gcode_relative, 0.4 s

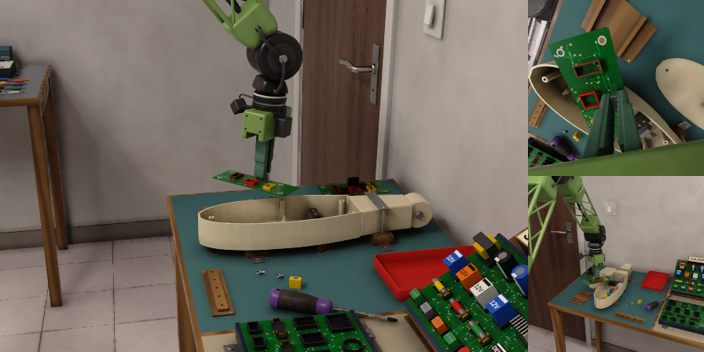R 828 34 907, -10 -4 -99, 63 77 -10, 7. Base. Camera 583 -1248 1414, 18 92 -36, 98 -19 0

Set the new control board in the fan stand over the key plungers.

G91 G1 X-4.2 Y-37.6 Z-4.9 A2.5 B-4.3 C28.6 S0.0
